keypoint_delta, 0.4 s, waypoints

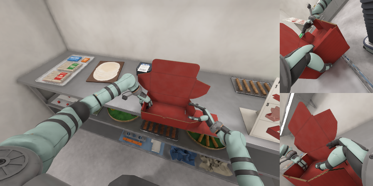R 256 497 360, -94 10 32, 30 -14 94, 70, tips 15 6 105, 17 88 105, 3 90 105. L 22 563 446, 1 100 0, -96 0 29, 8, tips 12 -30 103, 16 -50 104, 3 -50 103. Base. Head 19 41. Camera 1441, -1 70 71, 100 2 0

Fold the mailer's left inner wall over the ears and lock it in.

R500502501499500494503499507t499492499i500502499m498499500 L498512500496500501504500499t501498500i502499501m500499502 B500500500 E499500
